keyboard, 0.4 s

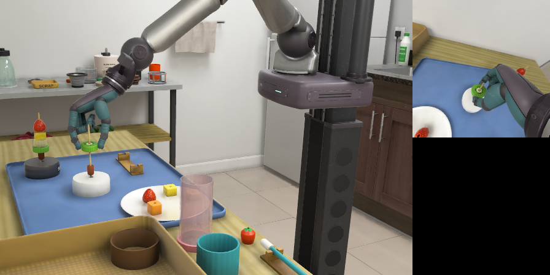R -255 304 1023, 6 94 -33, -99 0 -17, 20, tips 16 20 124, 15 68 125, 7 44 67, -9 41 60, -21 40 54. Camera 420, 1 27 96, 100 -3 0

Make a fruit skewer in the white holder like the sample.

> f22 w1 x15 thumb -1 1 0 index 1 -2 0 middle -1 0 0 ring -1 1 -1
